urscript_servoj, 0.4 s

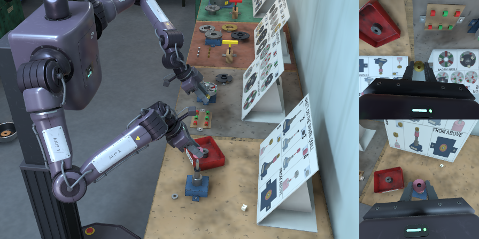R joints 12 24 -28 119 -59 -69 -102, 485 -60 182, 58 20 -79, 34 -94 0, 33. L joints 98 71 -123 126 -42 -43 126, 484 278 183, 61 8 -79, 1 99 11, 27. Torso joints 881. Base. Camera 587 -1157 1082, -12 81 -57, 99 13 -1
servoj([0.2153, 0.4190, -0.4890, 2.0707, -1.0218, -1.2118, -1.7775]) # right
rq_move(179) # right
servoj([1.7116, 1.2368, -2.1461, 2.1953, -0.7298, -0.7517, 2.2036]) # left
rq_move(193) # left
set_torso([0.881])
set_base([0.000, 0.000, 0.0000])

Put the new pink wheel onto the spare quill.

servoj([0.2284, 0.4582, -0.5260, 2.0564, -0.9701, -1.1536, -1.8160]) # right
rq_move(255) # right
servoj([1.7121, 1.2386, -2.1463, 2.1964, -0.7290, -0.7520, 2.2021]) # left
rq_move(255) # left
set_base([0.000, 0.000, -0.0001])
